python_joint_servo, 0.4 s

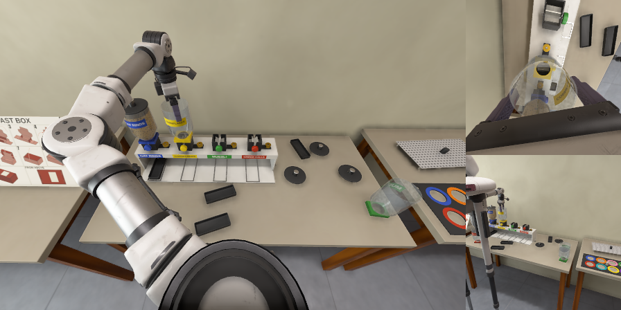R joints -55 103 87 66 80 97 56, 828 227 336, 1 1 -100, -93 -38 -1, 103. Torso joints 663. Base. Head 1 49. Camera 248 1 732, 66 1 -75, 1 -100 0
arm.servo_j([-0.957, 1.795, 1.523, 1.152, 1.394, 1.696, 0.971])
arm.gripper.move(0.103)
torso.move(0.663)
base.move(0.000, 0.000, 0.000)
head.move(0.009, 0.848)

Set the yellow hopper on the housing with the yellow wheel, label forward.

arm.servo_j([-0.963, 1.777, 1.533, 1.169, 1.404, 1.676, 0.962])
arm.gripper.move(0.110)
